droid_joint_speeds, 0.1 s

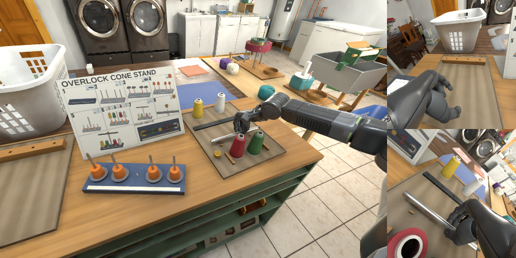R joints 86 73 -91 90 75 -45 18, 545 -440 847, 0 -2 -100, 100 8 0, 10, tips 16 34 124, 21 60 126, 4 59 125, -12 57 121, -28 56 110. L joints 76 92 -74 119 63 -47 78, 468 390 933, 24 -40 -88, -87 -50 0, 26, tips 15 -19 124, 15 -75 126, 7 -43 74, -10 -41 66, -21 -39 60. Torso joints 239. Base. Head -22 36. Camera 118 -33 1335, 69 -30 -66, -37 -93 3

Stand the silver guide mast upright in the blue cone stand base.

[0.30, -0.05, 0.12, 0.40, -0.32, -0.53, -0.04, 1.00, 0.000, 0.000, 0.000, 0.000, 0.000, 0.000, 0.000, 0.000, 0.000, 0.000, 0.000, 0.000, 0.000, 0.000, 0.000, 0.00, 0.00, 0.00, 0.00, 0.00, -0.01, 0.00, 0.73, 0.000, 0.000, 0.000, 0.000, 0.000, 0.000, 0.000, 0.000, 0.000, 0.000, 0.000, 0.000, 0.000, 0.000, 0.000, 0.000, 0.000, 0.000, 0.00, 0.00, 0.00]
